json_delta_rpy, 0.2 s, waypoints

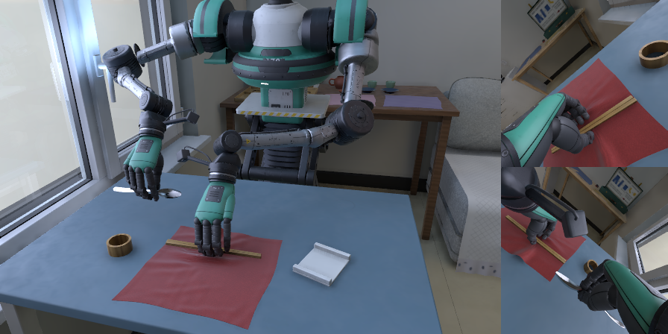R 487 -208 76, -1 2 -100, 100 9 -1, 0, tips 14 43 124, 21 52 126, 4 50 125, -12 50 121, -28 49 109. L 567 -30 15, -1 1 -100, -100 -3 1, 22, tips 15 -29 124, 21 -67 125, 4 -65 125, -13 -66 122, -28 -66 109. Base. Camera 1180 264 478, -88 -29 -39, -30 95 -3

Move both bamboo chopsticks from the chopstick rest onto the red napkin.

{"right": {"position": {"x": 0.0, "y": 0.0, "z": 0.1}, "thumb": {"thumb_x": 1.2, "thumb_y": 7.3, "thumb_z": -2.0}, "index": {"index_x": -0.5, "index_y": -5.8, "index_z": -2.0}, "middle": {"middle_x": 0.1, "middle_y": -1.4, "middle_z": -0.7}, "ring": {"ring_x": 0.1, "ring_y": 0.4, "ring_z": -0.1}, "little": {"little_x": 0.1, "little_y": -0.1, "little_z": 0.0}}, "left": {"position": {"x": -0.3, "y": 0.4, "z": 8.1}, "thumb": {"thumb_x": 0.1, "thumb_y": -0.1, "thumb_z": -0.1}, "index": {"index_x": 0.0, "index_y": 1.5, "index_z": 0.5}, "middle": {"middle_x": 0.0, "middle_y": -0.1, "middle_z": 0.1}, "ring": {"ring_x": 0.0, "ring_y": -0.5, "ring_z": 0.0}, "little": {"little_x": 0.0, "little_y": -0.3, "little_z": 0.0}}, "base": {"forward": 0.1, "left": -0.1, "turn_left": 0.0}}
